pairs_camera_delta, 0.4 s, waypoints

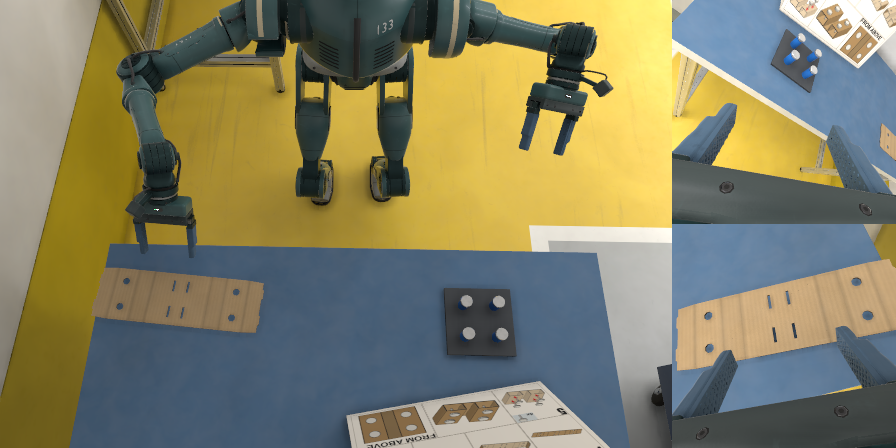R -363 55 1117, -4 89 46, -100 -8 6, 96. L 427 -160 1067, -19 94 30, -90 -5 -43, 88. Base. Camera 1162, -2 -37 -93

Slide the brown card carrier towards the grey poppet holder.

R: position x=-13 y=+78 z=+13 rotation rx=-0.2 ry=-0.5 rz=+0.0 | L: position x=-32 y=+18 z=+15 rotation rx=+11.9 ry=-21.7 rz=+2.2 grip=-8 | base forward=+0 left=+0 turn_left=+0.0
